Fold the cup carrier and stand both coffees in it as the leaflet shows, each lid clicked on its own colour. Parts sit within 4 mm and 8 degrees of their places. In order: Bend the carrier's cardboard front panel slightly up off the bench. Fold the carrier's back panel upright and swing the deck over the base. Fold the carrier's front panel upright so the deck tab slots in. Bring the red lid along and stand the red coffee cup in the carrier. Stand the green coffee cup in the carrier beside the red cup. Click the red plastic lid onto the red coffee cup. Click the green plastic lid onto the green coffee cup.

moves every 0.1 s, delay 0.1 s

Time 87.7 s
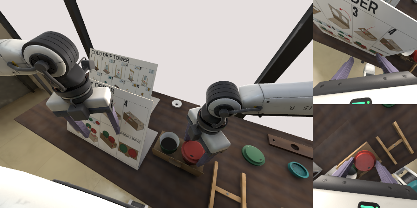C547 R535609295499600500527501404086e603520269 L456588304500600500599500511089e382524293

hold
hold
R503501499
R503495499
R503487500
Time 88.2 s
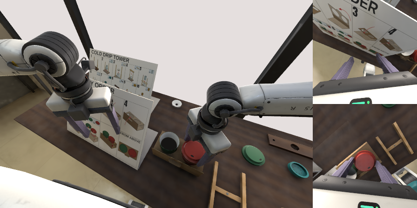C547 R536609295500600500527500404086e603520269 L456588304500600500599500511089e382524293

R503481501
R509481504
R515483507500499500500
R517489507
R514496506
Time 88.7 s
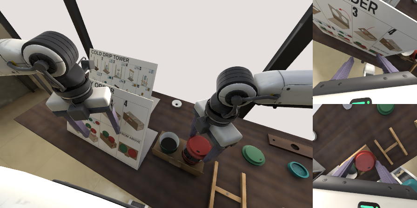C547 R540600297500600500528500404086e607516264 L456588304500600500599500511089e382524293

R508499503
R503500501
hold
hold
R495502497499500503500
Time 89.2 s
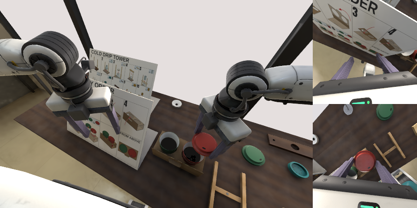C547 R544599298500600500528500404086e609516263 L456588304500600500599500511089e382524293

R490505495498500506500
R487511495497500509500
R487515496497500510500
R491515497498500508500
R494513498499500505500
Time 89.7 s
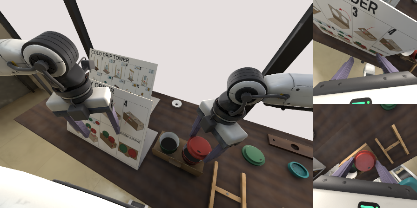C547 R538604296487599496528500404086e611523262 L456588304500600500599500511089e382524293

R495508498
R495503498
R495501498
R496501499500500499500
R497501499501500495500e490491508
